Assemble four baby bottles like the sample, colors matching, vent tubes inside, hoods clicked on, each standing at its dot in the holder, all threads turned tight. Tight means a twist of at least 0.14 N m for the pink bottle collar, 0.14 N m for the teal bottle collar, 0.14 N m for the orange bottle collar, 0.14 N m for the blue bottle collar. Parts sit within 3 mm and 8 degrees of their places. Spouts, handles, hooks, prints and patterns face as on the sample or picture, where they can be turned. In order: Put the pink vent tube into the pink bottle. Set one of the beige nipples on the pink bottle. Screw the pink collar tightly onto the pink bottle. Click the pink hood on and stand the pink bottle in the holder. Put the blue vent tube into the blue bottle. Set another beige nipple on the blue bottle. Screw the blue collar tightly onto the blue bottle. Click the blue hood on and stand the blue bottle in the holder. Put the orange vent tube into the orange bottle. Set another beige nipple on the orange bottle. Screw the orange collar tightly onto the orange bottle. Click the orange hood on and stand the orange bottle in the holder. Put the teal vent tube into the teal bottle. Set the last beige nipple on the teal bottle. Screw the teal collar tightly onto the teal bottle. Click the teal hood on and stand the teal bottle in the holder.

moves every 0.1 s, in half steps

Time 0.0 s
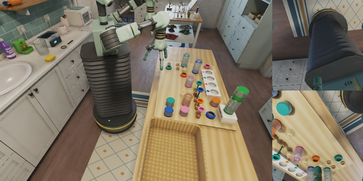C543 R531621446500600500481500598142t500418647i571541647m429541647e470574416 L525615552500600500520500402142t500582647i571459647m429459647e506570617

R503504497 L503502497
B500500498
B501500494
B503499487
B505499479
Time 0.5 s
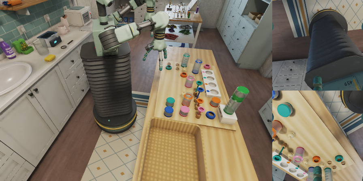C543 R530621445500600500483500598142t500418647i571541647m429541647e468574415 L526615551500600500518500402142t500582647i571459647m429459647e507570616

B506498472
B507498466
B509497460
L501504499 B510497454
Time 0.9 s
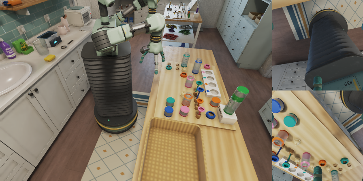C543 R523621435500600500492500600142t500418647i571541647m429541647e459574412 L529615541500600500509500400142t500582647i571459647m429459647e517570608

B511497448
B512496442
B514496436
B516495431
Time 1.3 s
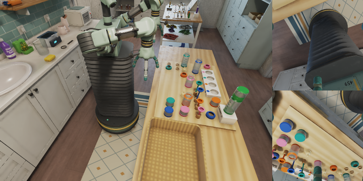C543 R510621420500600500508500600142t500418647i571541647m429541647e442574408 L533615524500600500493500400142t500582647i571459647m429459647e531570593

R497500503 B516495428
B516494425
B516494421
B517494417
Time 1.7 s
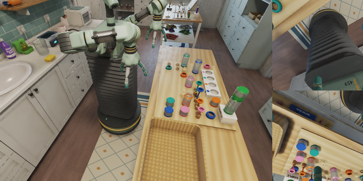C543 R488621405500600500529500596142t500418647i571541647m429541647e419574408 L533615502500600500471500404142t500582647i571459647m429459647e546570569

B518494415
B519494413
B519494412
B519494411
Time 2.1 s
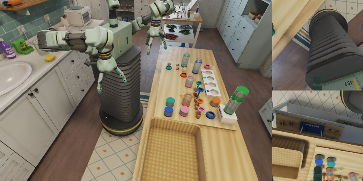C543 R460621394500600500552500585142t500418647i571541647m429541647e394574414 L527615476500600500449500414142t500582647i571459647m429459647e556570539

B519493410
B519493410
B519493411
B518494413
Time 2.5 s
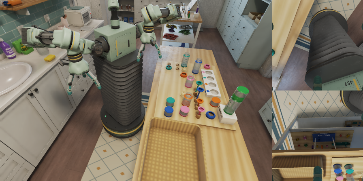C543 R428621390500600500572500569142t500418647i571541647m429541647e369574426 L514615452500600500428500430142t500582647i571459647m429459647e558570505

B518494415
B517494417
B517494420
B516495423
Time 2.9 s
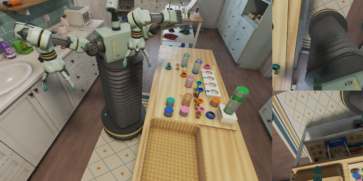C543 R399621394500600500587500550142t500418647i571541647m429541647e350574443 L497615434500600500414500449142t500582647i571459647m429459647e553570475

B516495427
B515495432
B514496437
B512496442
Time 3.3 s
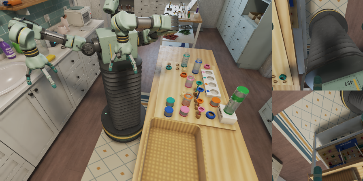C543 R376621402500600500595500532142t500418647i571541647m429541647e338574460 L480615422500600500405500468142t500582647i571459647m429459647e543570451

B511497447
L501500504 B510497452
B509498458
B508497465
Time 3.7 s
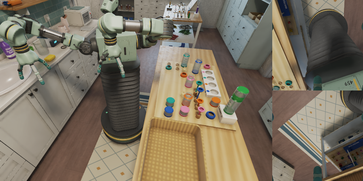C543 R361621411500600500598500518142t500418647i571541647m429541647e331574473 L467615416500600500402500481142t500582647i571459647m429459647e533570435

B506498472
B504499479
B503499486
B502499493
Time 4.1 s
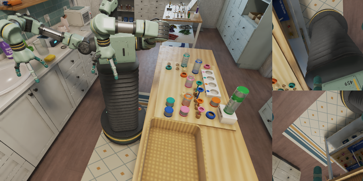C543 R354621415500600500599500512142t500418647i571541647m429541647e329574480 L460615413500600500401500488142t500582647i571459647m429459647e527570429

hold
hold
hold
L508502503t500499500i499501500m501501500
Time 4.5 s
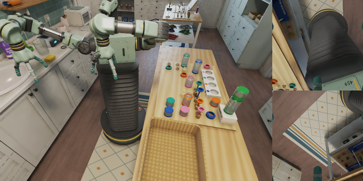C543 R353621415500600500599500511142t500418647i571541647m429541647e329574480 L460615413500600500401500488142t500582647i571459647m429459647e527570428

L533508499500494500500t500491500i492505500m508505500
L567516494500488500500t500488500i490506500m510506500
L602526490500480500500t500489500i490506500m510506500
L627530487500476500500t500492500i491505500m509505500
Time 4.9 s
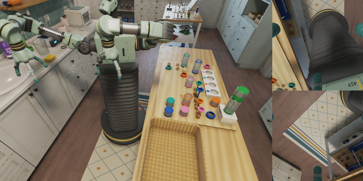C543 R353621415500600500599500511142t500418647i571541647m429541647e329574480 L468617412500600500401500483125t500571647i561465647m439465647e535571429

L640534486500472500500t500494500i490505500m510505500
L643534486500472500500t500495500i490505500m510505500
L643536486500472500500t500495500i490505500m510505500
L643536486500472500500t500493500i490506500m510506500
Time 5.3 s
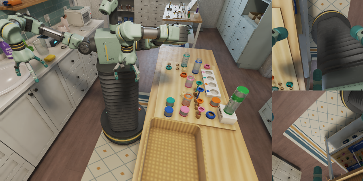C543 R354621415500600500599500511142t500418647i571541647m429541647e329574480 L490622409500600500405500468104t500564647i550471647m450471647e555576434

L643536486500472500500t500492500i490506500m510506500
L643534486501472499500t500492500i490506500m510506500
L643534486501472499500t500492500i490506500m510506500
L643534486500472497500t500492500i490506500m510506500
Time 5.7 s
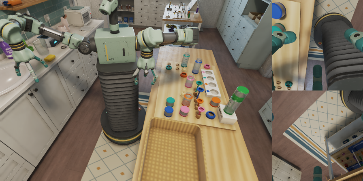C543 R354621415500600500599500511142t500418647i571541647m429541647e329574480 L514628407499600501412500453081t500554647i539477647m461477647e573582443

L643534486499472499500t500491500i491506500m509506500
L643534486499472499500t500490500i495503500m505503500
L644534484500472500500t500488500i496502500m504502500
L644534484500472500500t500488500
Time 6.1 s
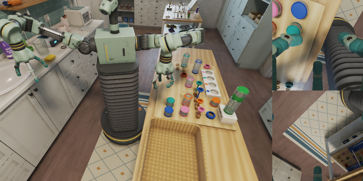C543 R354621415500600500599500511142t500418647i571541647m429541647e329574480 L534633404500600500419500441062t500545647i531482647m469482647e585587454

L642536484500472500500t500493498i489507496m511507496
L642536484499472499500t500497500i499500500m501500500
L642536484499472499500t500498500
L643534486500472497500
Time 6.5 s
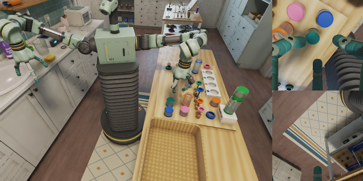C543 R354621415500600500599500511142t500418647i571541647m429541647e329574480 L561639401499600500431500427050t500536647i527484646m473484646e593592463

L643534486500472497500t500499500
L643534486501472499500
L642536484499472499500i501500500m499500500
L637534486499472499500
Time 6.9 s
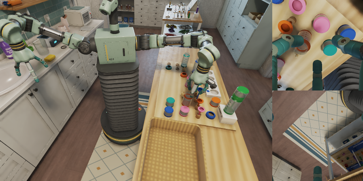C543 R354621415500600500599500511142t500418647i571541647m429541647e329574480 L584645399499600501444500417052t500534647i529483647m471483647e596596467

L619530487499476499500
L598524491499480499500
L559514495
L530506499
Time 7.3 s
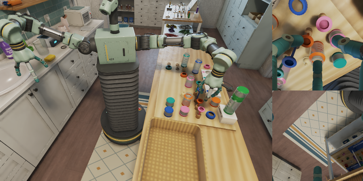C543 R354621415500600500599500511142t500418647i571541647m429541647e329574480 L601648397499600500454500411053t500534647i530483647m470483647e596598466

hold
hold
L499502501
hold
L496514499
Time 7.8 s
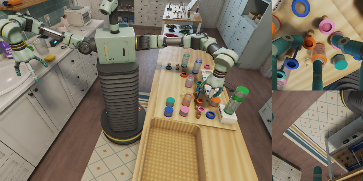C543 R354621415500600500599500511142t500418647i571541647m429541647e329574480 L603649397500600500455500411053t500534647i530483647m470483647e596598466

L492532494
L485558487
L482578481
L480584480
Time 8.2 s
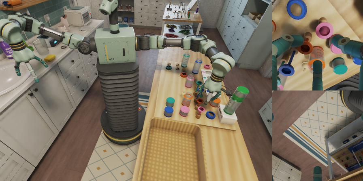C543 R354621416500600500599500511142t500418647i571541647m429541647e329574480 L601654395500600500455500411053t500535647i530483647m470483647e596602465

L483574483
L487554487
hold
hold
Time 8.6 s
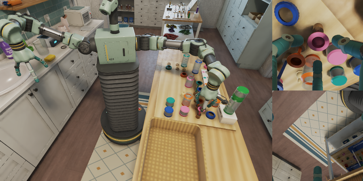C543 R354621415500600500599500511142t500418647i571541647m429541647e329574480 L599666392500600500455500411053t500535647i530483647m470483647e596607462

L499504501
hold
hold
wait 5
L500514503
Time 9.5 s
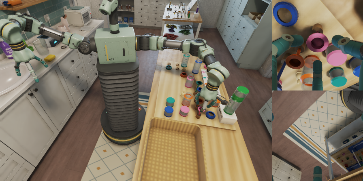C543 R354621415500600500599500511142t500418647i571541647m429541647e329574480 L599667392500600500455500411053t500535647i530483647m470483647e596607462

L500524503
L499534504
L500532503
hold
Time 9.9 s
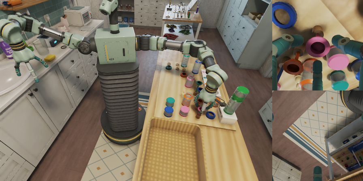C543 R354621415500600500599500511142t500418647i571541647m429541647e329574480 L599671392500600500455500411053t500535647i530483647m470483647e596609462

L500512503
hold
hold
hold
Lt500496500i496503500m504503500
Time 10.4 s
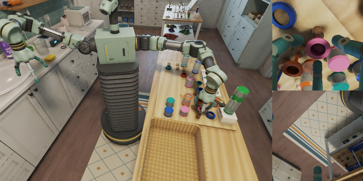C543 R354621415500600500599500511142t500418647i571541647m429541647e329574480 L599672392500600500455500411053t500534647i530483647m470483647e596610462

Lt500489500i490506500m510506500
Lt500497499i495503498m505503498
Lt500498500i497501500m503501500
Lt500498499i498501499m502501499
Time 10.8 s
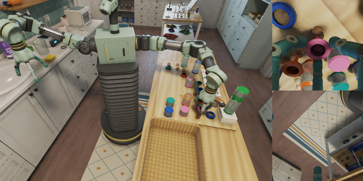C543 R354621415500600500599500511142t500418647i571541647m429541647e329574480 L599672392500600500455500411041t500529646i524486646m476486646e596610462

Lt500493499i493504498m507504498
Lt500494499
Le500508497
Le501520499
Le501524499
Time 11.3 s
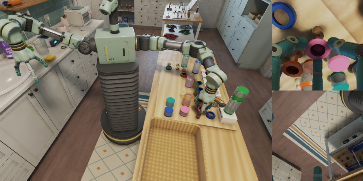C543 R354621415500600500599500511142t500418647i571541647m429541647e329574480 L599672392500600500455500411038t500527646i523487646m477487646e596611462

Le501526499
Le501528499
hold
L499494501
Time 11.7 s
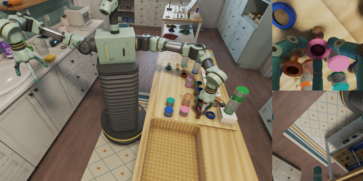C543 R354621415500600500599500511142t500418647i571541647m429541647e329574480 L599672392500600500455500411038t500527646i523487646m477487646e597615462

L500470503500498500500
L500436503500494500500
L497400506500484500500
L494380514500472500500
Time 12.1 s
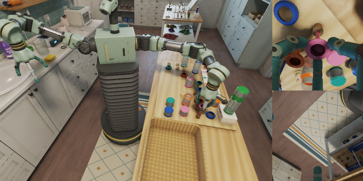C543 R354621415500600500599500511142t500418647i571541647m429541647e329574480 L599664392500600500458500409038t500527647i523487646m477487646e596612462

L485376537500464500500
L478386563500460500500
L468416596501458499500
L461446617501458501500
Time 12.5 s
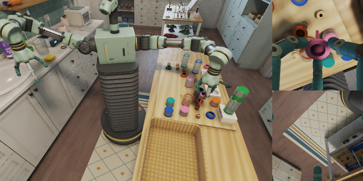C543 R354621415500600500599500511142t500418647i571541647m429541647e329574480 L596647398500600499475499403038t500527647i523487646m477487646e598603469

L458474631501458501500
L459488635501460501500
L470496641501460501500
L483498643501460501500
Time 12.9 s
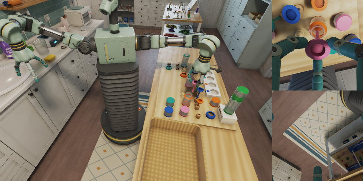C543 R354621416500600500599500511142t500418647i571541647m429541647e329574480 L589641421500600500501500400037t500527647i523487646m477487646e604606486

L504498644501458501500
L520500637501460501500
L527500608501468501500
L525502574501478501500
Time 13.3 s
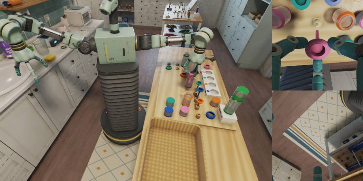C543 R354621416500600500599500511142t500418647i571541647m429541647e329574480 L591640444500600499523499403037t500527647i523487646m477487646e607612505

L519502548503486500500
L515502536501488499500
L515502533501490499500
L517502534500490500500
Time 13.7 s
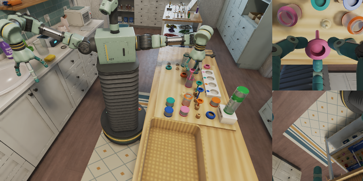C543 R354621415500600500599500511142t500418647i571541647m429541647e329574480 L594640450500600500531500405037t500527647i523487646m477487646e607615511

L517502534500490500500
L521504544500488500500
L535506570500478500500
Re501500499 L547512591500472500500e482492604
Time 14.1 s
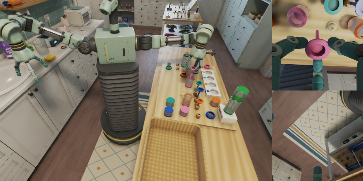C543 R354621415500600500599500511142t500418647i571541647m429541647e329574480 L597641457500600500538500407037t500527647i523487646m477487646e606616518

L549522590501470499500e479494604
L536528571501474499500e479494585
L519524540
L508514517500492500500
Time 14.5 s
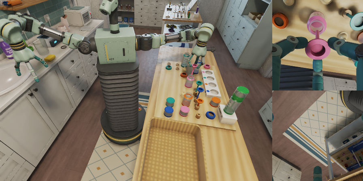C543 R354621416500600500599500511142t500418647i571541647m429541647e329574480 L604644470500600500551500414037t500527647i523487646m477487646e603616533

L501506504
hold
L499502501
hold
L499518501t500495498i494502498m506502498
